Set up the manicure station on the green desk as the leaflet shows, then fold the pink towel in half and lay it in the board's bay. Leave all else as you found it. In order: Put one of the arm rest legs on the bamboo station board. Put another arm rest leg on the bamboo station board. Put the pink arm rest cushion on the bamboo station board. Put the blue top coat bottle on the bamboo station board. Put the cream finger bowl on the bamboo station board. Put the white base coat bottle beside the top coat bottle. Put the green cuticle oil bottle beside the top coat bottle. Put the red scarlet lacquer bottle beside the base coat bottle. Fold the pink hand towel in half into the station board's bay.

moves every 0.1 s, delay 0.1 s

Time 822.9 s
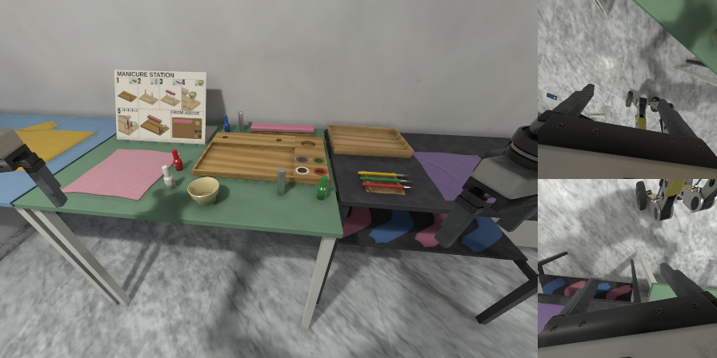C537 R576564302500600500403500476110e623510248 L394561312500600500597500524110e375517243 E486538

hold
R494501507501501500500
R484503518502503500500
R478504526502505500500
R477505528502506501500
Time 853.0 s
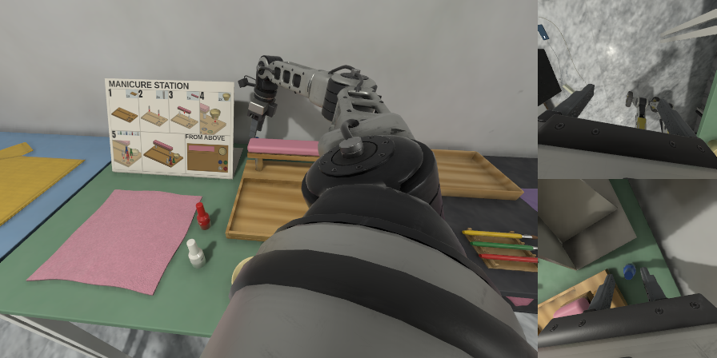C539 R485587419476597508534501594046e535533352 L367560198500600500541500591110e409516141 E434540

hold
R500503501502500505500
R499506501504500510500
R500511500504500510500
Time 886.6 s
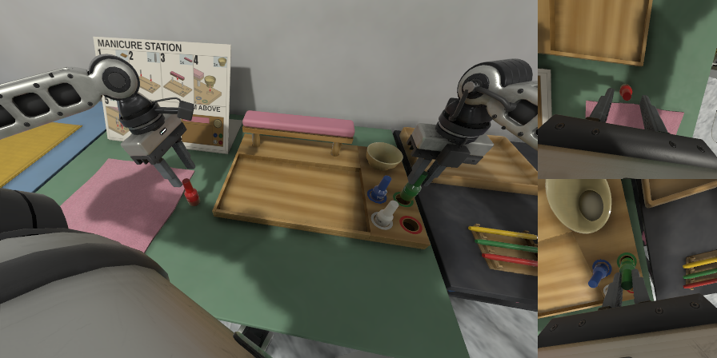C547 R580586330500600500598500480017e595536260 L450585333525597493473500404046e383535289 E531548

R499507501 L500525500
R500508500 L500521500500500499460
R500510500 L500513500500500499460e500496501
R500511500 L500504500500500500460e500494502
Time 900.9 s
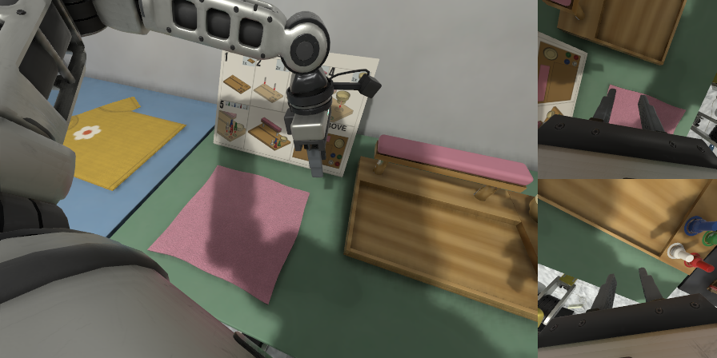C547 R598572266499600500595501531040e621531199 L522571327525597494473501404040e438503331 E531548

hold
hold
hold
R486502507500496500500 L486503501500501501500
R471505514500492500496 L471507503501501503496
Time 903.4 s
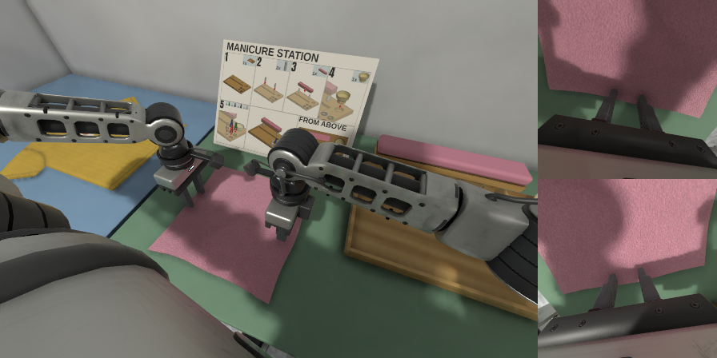C547 R506605310500600500539500592036e568548272 L451606333501600500461500408036e389528303 E531548

R500500501
hold
hold
R501501499
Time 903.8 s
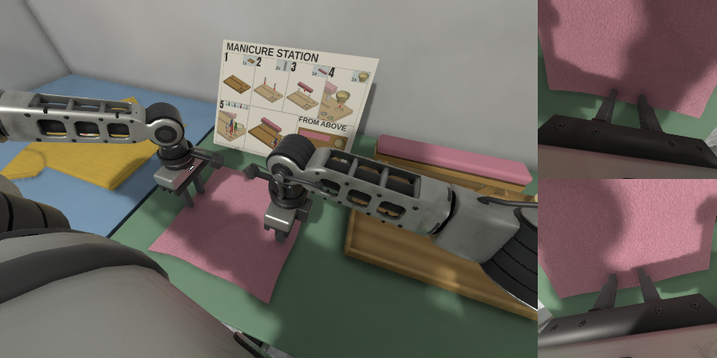C547 R506606310500600500539500592036e567549272 L451606333500600500461500408036e389528303 E531548

R503504498 L501504498500500501500
R504507497500499500500 L502507496
R502506498 L502506497
R500504499 L501503499
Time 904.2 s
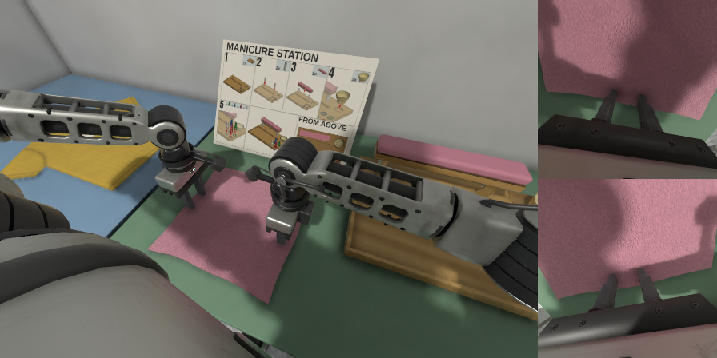C547 R507608309500600500539500592036e568550271 L451608332499600500461500408036e390527304 E531548

R500503499500500500500
R500503499 L501503499
hold
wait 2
R500504499499500500495 L501502499499499499495
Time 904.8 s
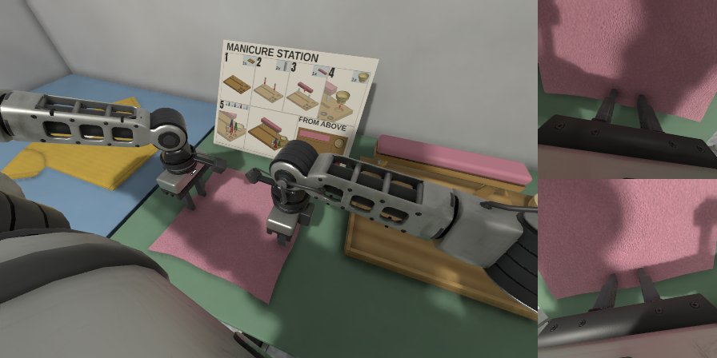C547 R507608309500600501538499592036e568550271 L451608332499600501461500408036e391527304 E531548

R500503499
R501503499500500500495 L500503500500500500495
hold
R501503500500500500495 L500502500499500500495
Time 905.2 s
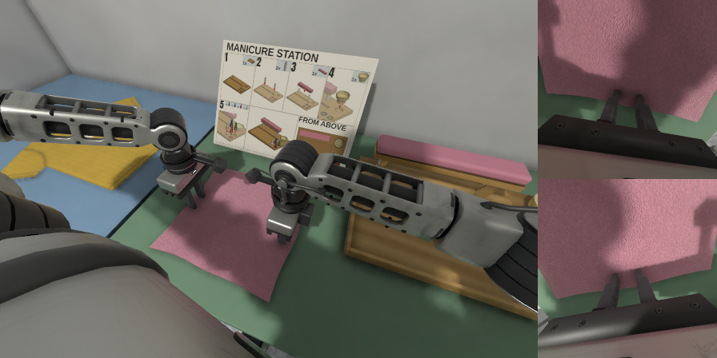C547 R507608309500600501538499592028e568550271 L451608332499600500462500408027e391527304 E531548

hold
R501503500499500500495 L500503500500500500495
hold
R501503500500501499495 L500503500500500499495
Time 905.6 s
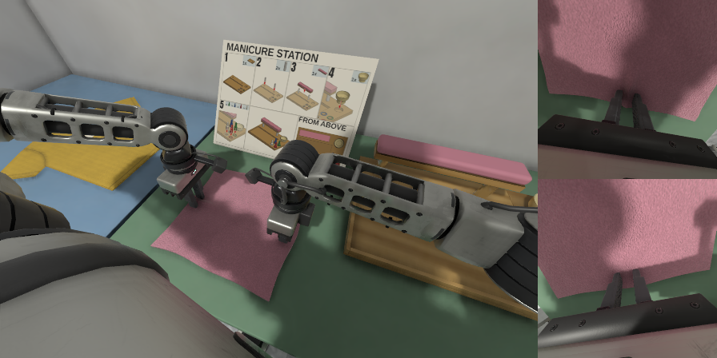C547 R507608309499600500538500593020e568550271 L451608332499600500462500408019e391527305 E531548

L500502500
R501504500500500500495 L500502500500500500495
R501503500
R501503500499500500497 L500503501500500500497
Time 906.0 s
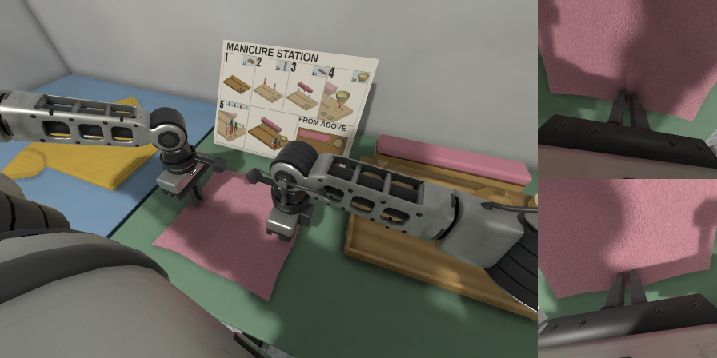C547 R507608309499600501538499592011e568550271 L452608332499600500462500408011e390527304 E531548

hold
R501503500500500499497 L500503501500500499497
hold
hold
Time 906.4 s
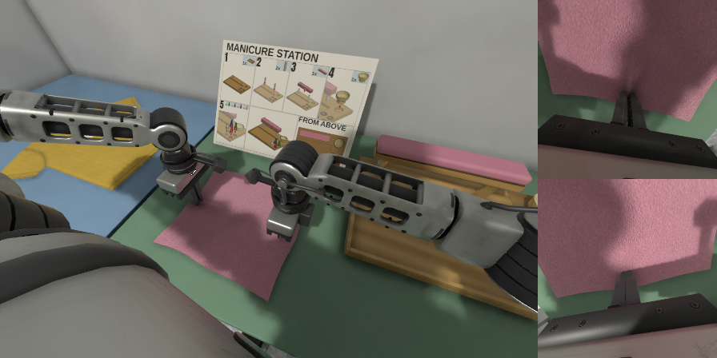C547 R507608309500600501538499593000e568550271 L452608332500600500462500408004e390527304 E531548

R501504500
L500502501
R501503500
hold
L500503501
hold
R501504500
L500502501
hold
L500503501
R501503500
hold
hold
R501504500
hold
hold
R501503500
hold
L500502501
R501504500
hold
L500503501
R501503500
hold
hold
R501504500
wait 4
R501503500
hold
hold
R501504500
L500502501
hold
L500503501
R501503500
hold
hold
R500498500499501500500
R501497499498501500536
R500497499
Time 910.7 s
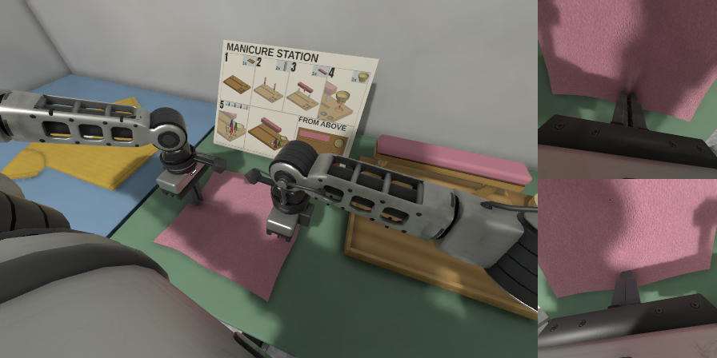C547 R507608309500600501538500592000e568550271 L452608332500600500462500408004e390527304 E531548

R500498499 L500503501500500500500
R499500499
R500502500
R500503500
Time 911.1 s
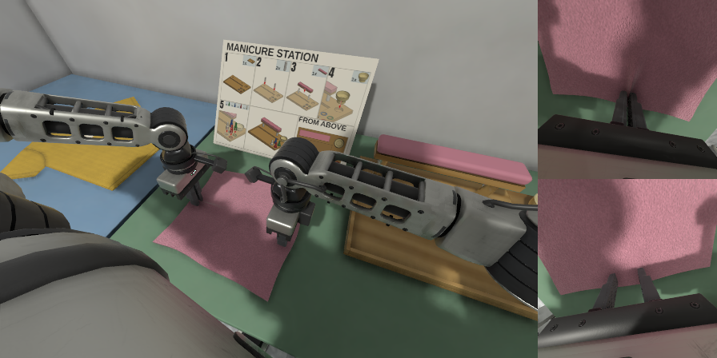C547 R507607308500600499539501592036e568549271 L452608332499600500462500408004e391527304 E531548

R500504500
hold
hold
hold
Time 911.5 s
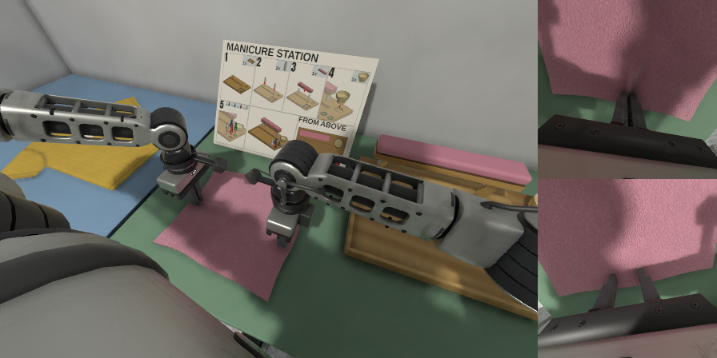C547 R507608308500600499539501592036e568550271 L452608332499600500462500408004e391527305 E531548

R500502500
R499504501
hold
R499504501501500500500
hold
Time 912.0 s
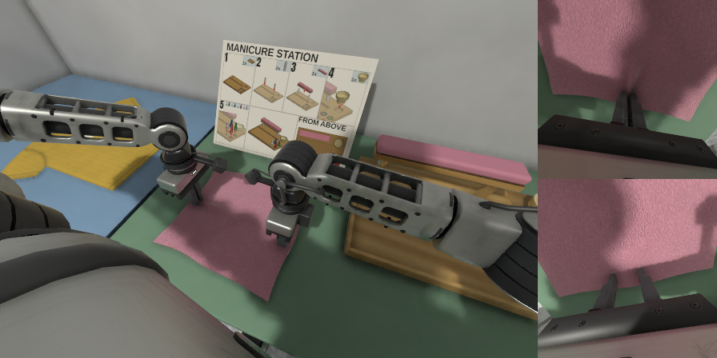C547 R507608309500600499539500592036e568550271 L452608332499600500462500408004e391527305 E531548

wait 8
R499505501
R499504501500500501495
hold
hold
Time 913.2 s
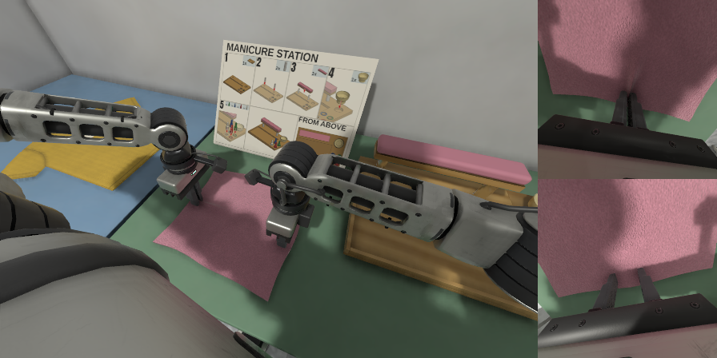C547 R507608309500600500539500592032e568550271 L452608332499600500462500408004e391527305 E531548

R499505500500500500496
hold
R499504500
R499504500500500500495
